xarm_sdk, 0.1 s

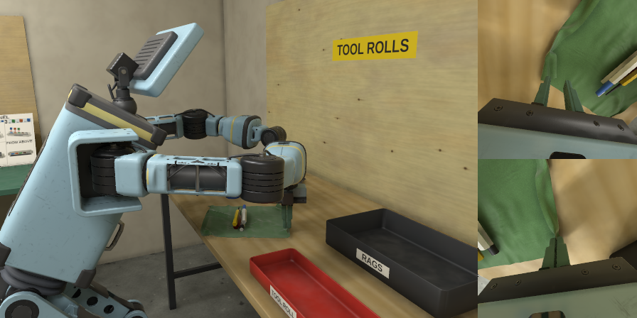R 560 -189 29, 1 0 -100, 89 -45 0, 2. L 610 -7 54, -1 0 -100, -100 3 1, 26. Base. Camera 11 -1137 501, 37 90 -24, 92 -39 -2
right.set_servo_cartesian([560.2, -189.0, 28.6, 179.8, -0.4, 63.1])
right.set_gripper_position(14)
left.set_servo_cartesian([610.1, -6.6, 54.3, 179.4, 0.0, -91.8])
left.set_gripper_position(201)
base.move(0.0, 0.0, 0.0)

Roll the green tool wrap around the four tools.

right.set_servo_cartesian([560.2, -188.9, 28.6, 179.8, -0.4, 63.2])
right.set_gripper_position(6)
left.set_servo_cartesian([618.1, -10.8, 46.2, 179.4, 0.0, -88.1])
base.move(-0.1, 0.1, 0.0)
